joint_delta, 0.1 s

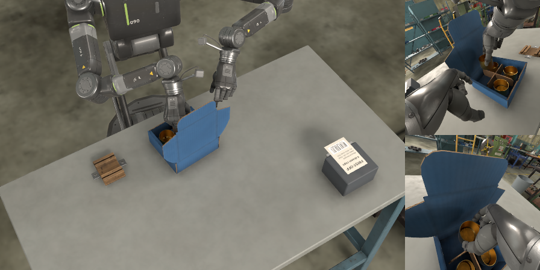R joints 72 9 -57 90 27 -101 94, 578 11 137, 18 31 -93, 86 -51 0, 32, tips 15 13 124, 15 76 125, 6 45 63, -10 42 56, -22 42 51. L joints 88 59 -82 121 64 -53 60, 477 132 131, 5 -34 -94, -96 24 -14, 50, tips 15 -3 125, 15 -91 126, 6 -44 74, -10 -40 66, -22 -39 60. Torso joints 289. Base. Camera 1638 -290 1634, -55 18 -81, 33 95 -1

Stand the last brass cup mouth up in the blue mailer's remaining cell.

R526453448446506510550485t501516498i502485497m500500500r500500501l501499501 L498567506524511517479500t500499500i500500500m500500500r500500500l500500500 B500500500
